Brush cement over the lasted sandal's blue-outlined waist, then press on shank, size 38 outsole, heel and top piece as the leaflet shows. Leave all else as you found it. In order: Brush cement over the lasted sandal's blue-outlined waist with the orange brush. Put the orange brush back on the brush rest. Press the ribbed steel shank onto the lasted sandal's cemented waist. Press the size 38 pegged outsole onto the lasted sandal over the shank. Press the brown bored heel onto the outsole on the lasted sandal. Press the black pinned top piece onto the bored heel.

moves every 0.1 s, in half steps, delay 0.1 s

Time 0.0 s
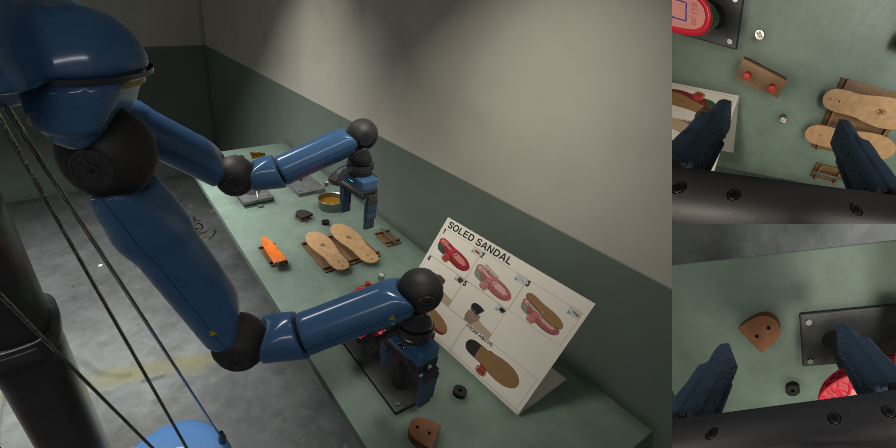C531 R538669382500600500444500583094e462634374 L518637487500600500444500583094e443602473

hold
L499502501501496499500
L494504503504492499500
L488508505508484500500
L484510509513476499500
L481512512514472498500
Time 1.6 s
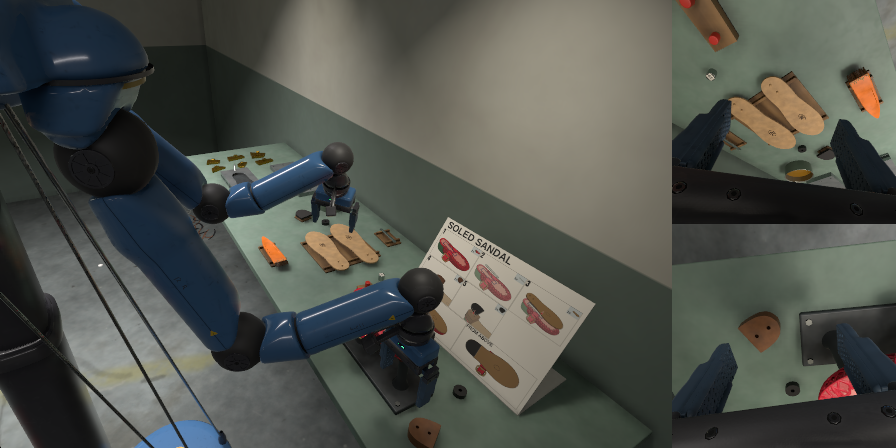C531 R538669382500600500444500583094e462634374 L502646494499594534403490524094e428619466

L468508510515470489500
L468508510513472491500
L467506508513474491500
L473504506512478492500
L483502505509484495500
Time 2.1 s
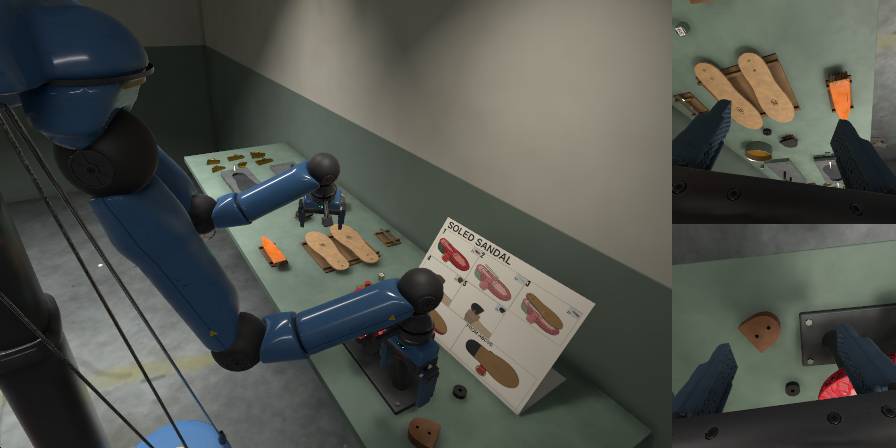C531 R538669382500600500444500583094e462634374 L493648497498589545400499497094e420625464

L490502504506492497500
L496500501501498499500
hold
L500500500
R500498500500500500472
R494500500500504500500 L494502505499504501500
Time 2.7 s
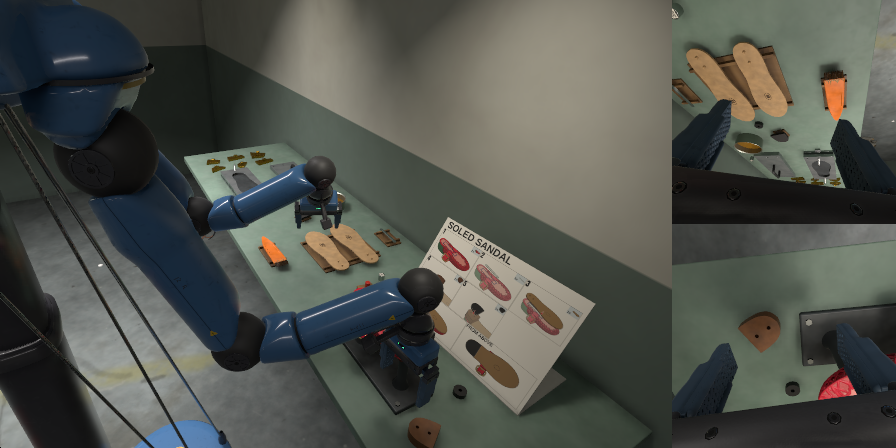C531 R538669382500600500444500583094e462634374 L492648497497588547400500494094e419625464

R487502501499510499500 L484504515500510503500
R474506502497518497500 L470508527498518504500
R464508503499528496500 L457510539495528507500
R459508502497534494500 L447512546497532508500
R456510502496536496500 L442514550497534508500
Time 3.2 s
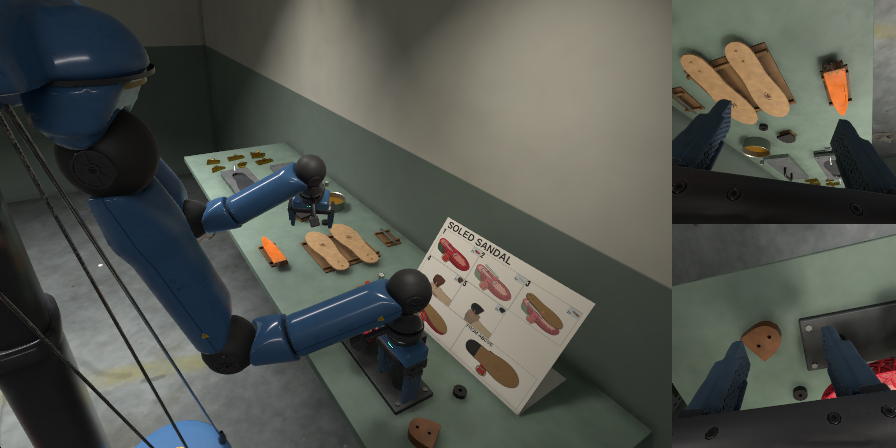C531 R532671382502600499460502591066e454637374 L485650504501589545401496511094e410631467

R455510501497536497500 L442516550497536508500
R455512501497536497500 L445514550497536508500
R455512501497536494500 L445514550497536508500
R455512501497536494500 L445514550497536508500
R455510501499536496500 L444514548497536508500
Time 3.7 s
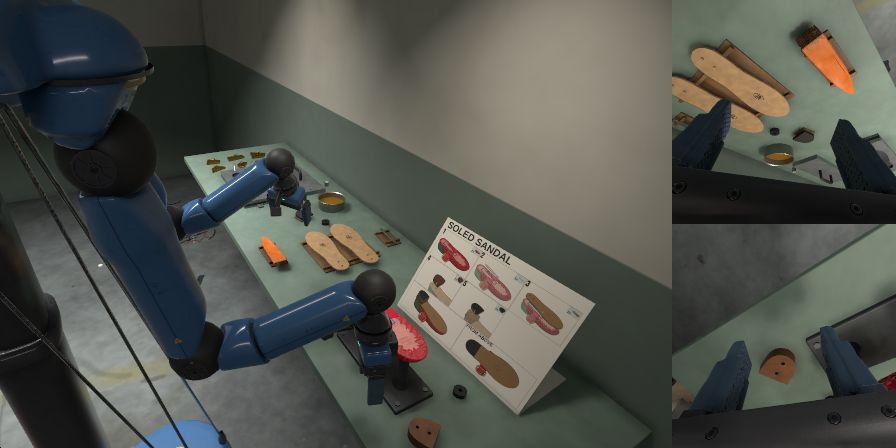C531 R520674383506600494494506600066e440640372 L469654518509591540411489544094e395636470

R453510502497536497500 L443514547497536508500
R453510502497536497500 L441516548497536508500
R455510501497534494500 L442516550497536508500
R453512499497536494500 L444514548497536508500
R452512501499536496500 L443514547495536507500
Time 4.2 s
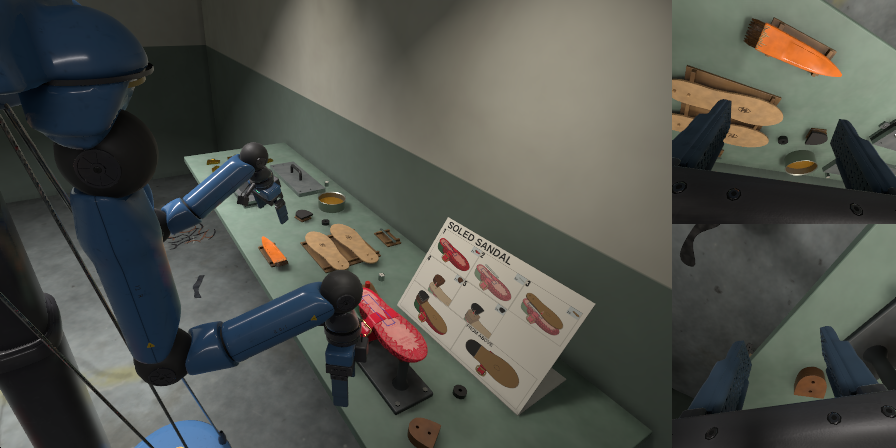C531 R507677383508599489528508596066e427640370 L453659532515593532432486572094e385638471

R453510499499536496500 L444514545497534506500
R453510499499536496500 L445514544497534506500
R452510501499536496500 L454512536497528506500
R452508501497536494500 L469506525498520504500
R455508498497534494500 L482504513500510503500
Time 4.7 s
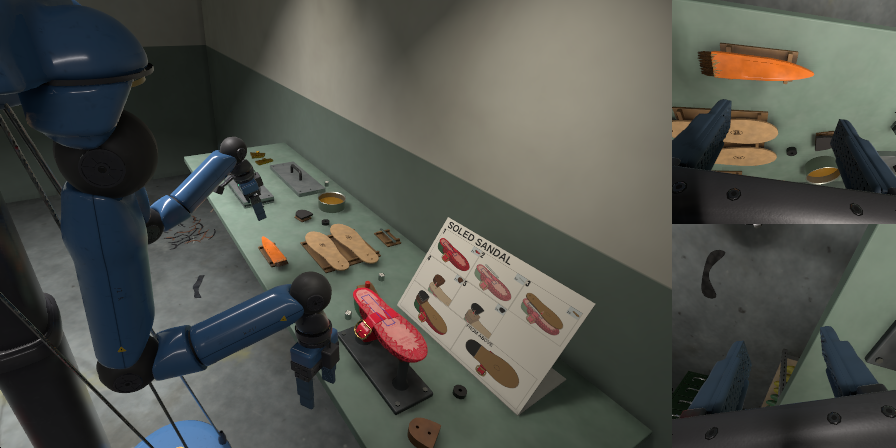C531 R494680383508599485560507580066e415639365 L439662543519595524458486590094e381638474

R456510496500534494500
R463508498500528497500 L500500500
R475504499500520497500
R486502499
R494502500500504500500
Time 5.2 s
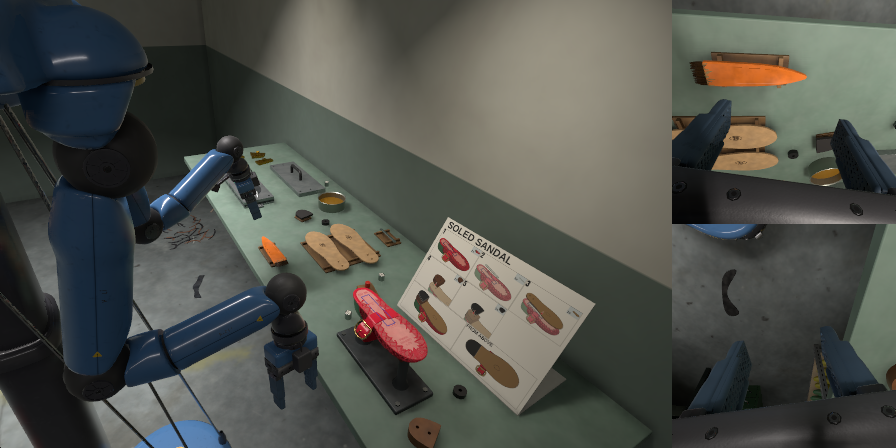C531 R484681383508598482578505562066e408637360 L438663544519595523460486591094e381638474

hold
hold
hold
B501501501
B504504504
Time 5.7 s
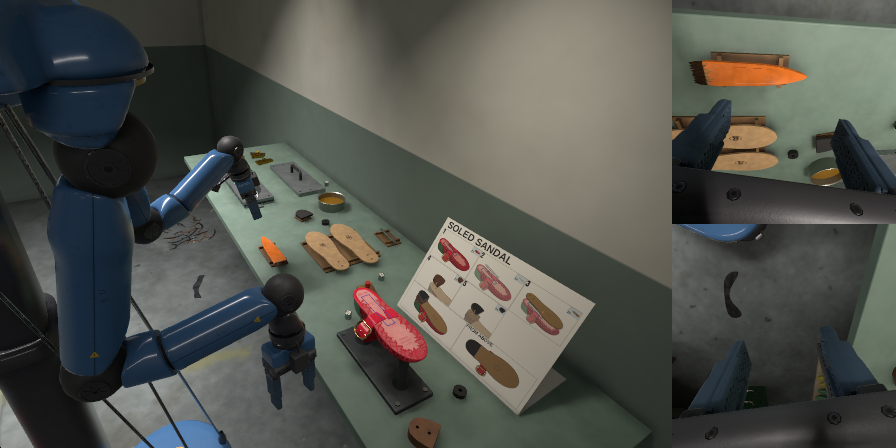C531 R484682383508598482579505561066e408637361 L438663545519595523460486591094e381638474

B509509507
B513514510
B517518514
B521522518
B525526520
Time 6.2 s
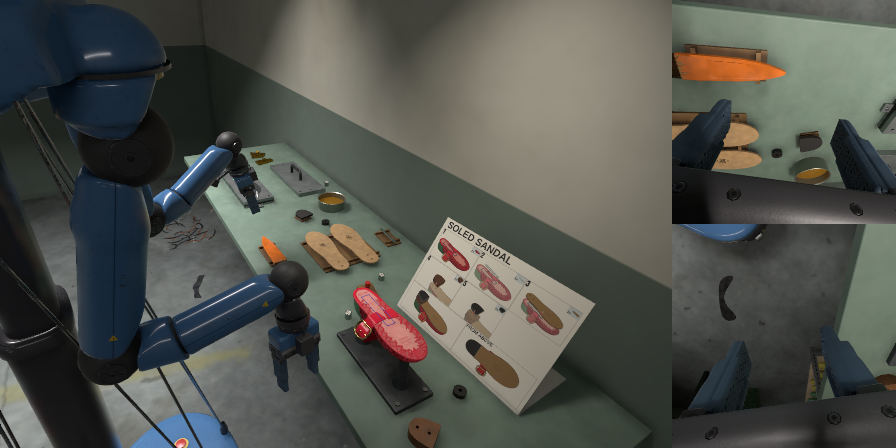C531 R487682399508598483576505565066e412637373 L433662558517595524456485589094e379638485

B527529522
B530532525
B532535528
B535538530
B537540531
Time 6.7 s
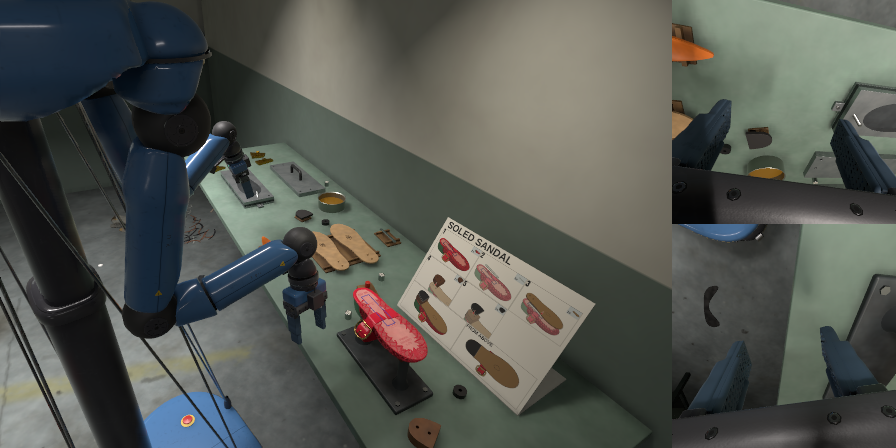C531 R490682434510598484569505572066e418637401 L421662587515595526447485584094e375638509

B538541532
B539542533
B539543534
B539543534
B539542534
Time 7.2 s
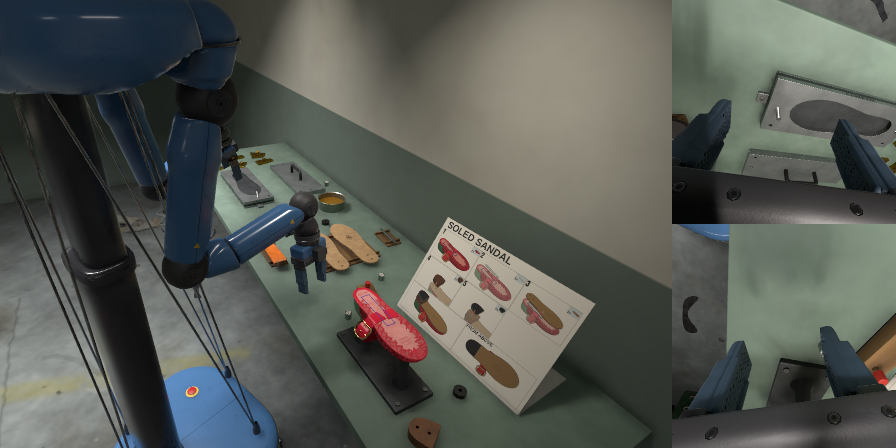C531 R489682480512598485559505581066e422637437 L401663622511595527437486576094e365638539

B538541533
B537540532
B536539530
B534536528
B531533526
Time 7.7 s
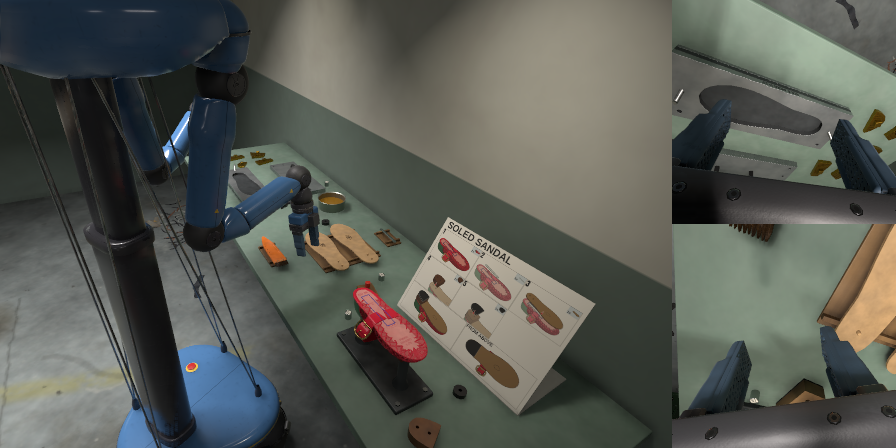C531 R483682522514598486549505587066e422637471 L379663653508596529428486568094e353638566

B528530524
B526527522
B522523518
B518519515
B514516512
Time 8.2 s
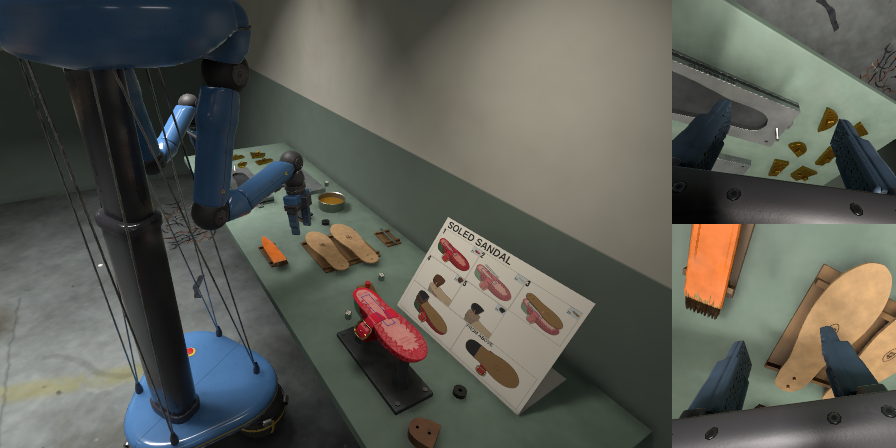C531 R476682548515598487542505591066e419637493 L362663671506596529423486563094e343638582

B511511509
B507506506
hold
hold
hold
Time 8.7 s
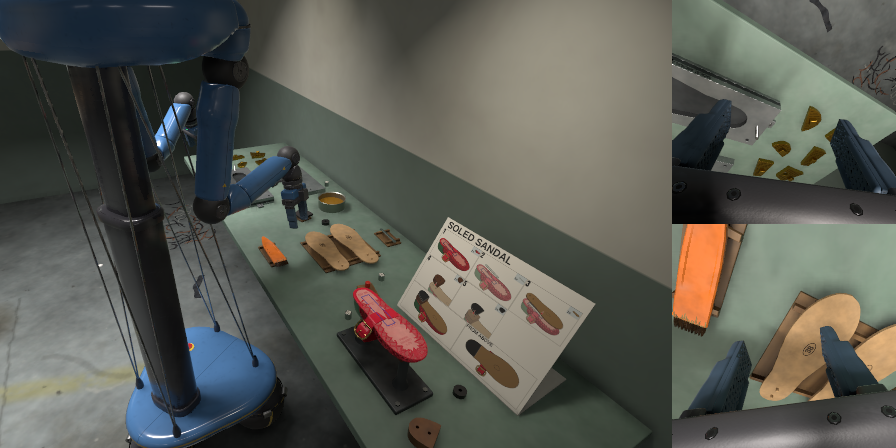C531 R475682555515598488540505591066e418637499 L358663675505596529422486561094e341638586

hold
hold
hold
hold
hold
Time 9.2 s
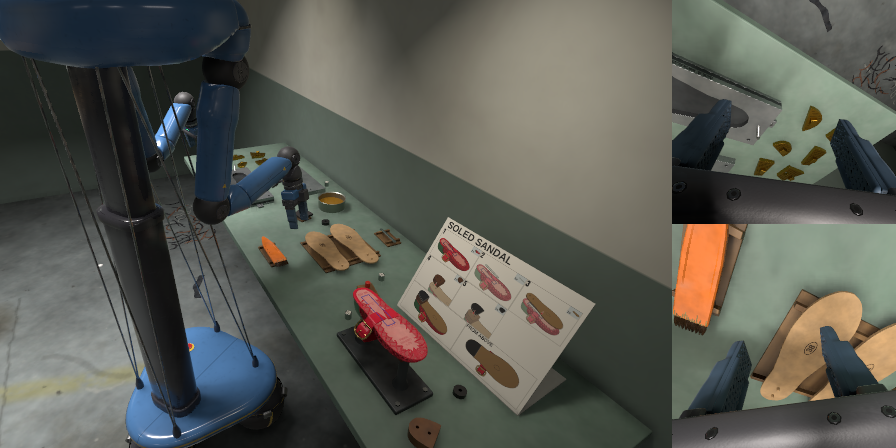C531 R475682554515598488540505591066e418637498 L358663675505595529422486561094e341638586

hold
R500500497
R492502494500506500500
R483504491500514497500
R472506485499522496500
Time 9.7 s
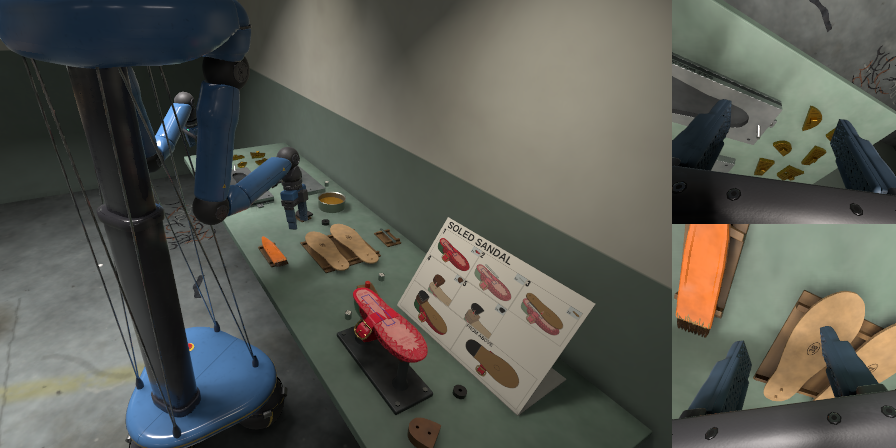C531 R473682553515598487545505589066e418637497 L358663675505595529422486561094e341638586

R463510477499530496500
R459512475499534496500
R457512474499536496500
R456512472499536496500
R456512472500536494500
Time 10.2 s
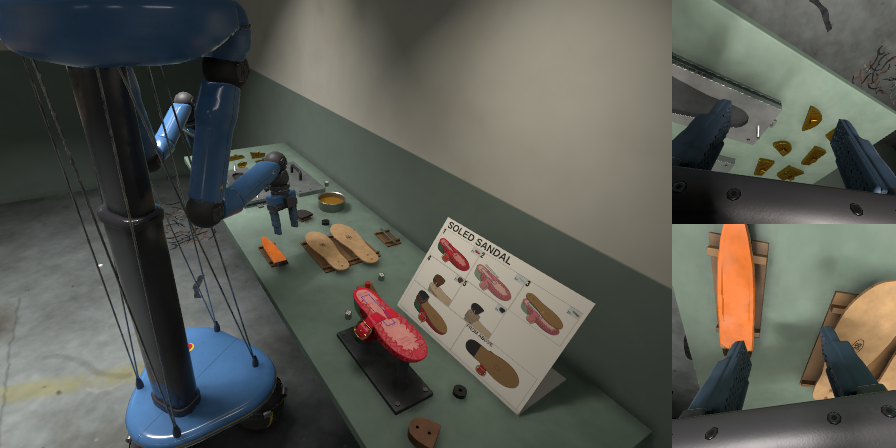C531 R462685546515597481571503571066e417633487 L358663675505595529422486561094e341638586

R459510475500536494500
R462510475500532497500
R470508482500524497500
R481506488500516497500
R492504494500508500500
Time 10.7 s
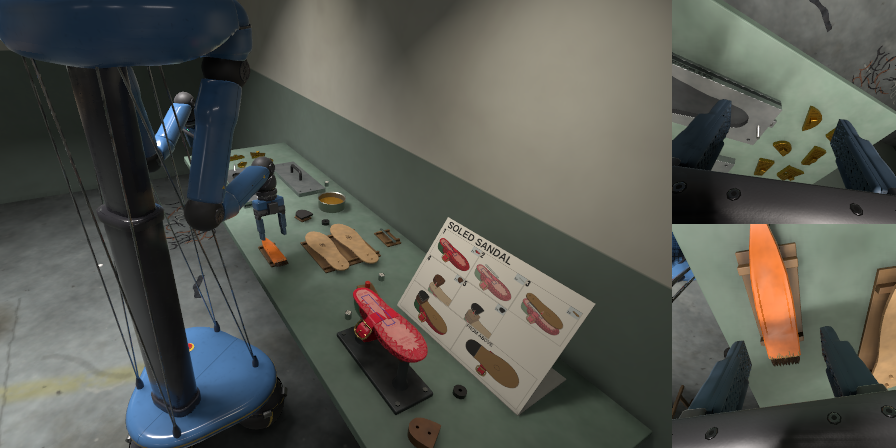C531 R453688541514596477587500550066e420630478 L358663675505595529422486561094e341638586

hold
hold
R500498500500500500500
R500502500
R499518499
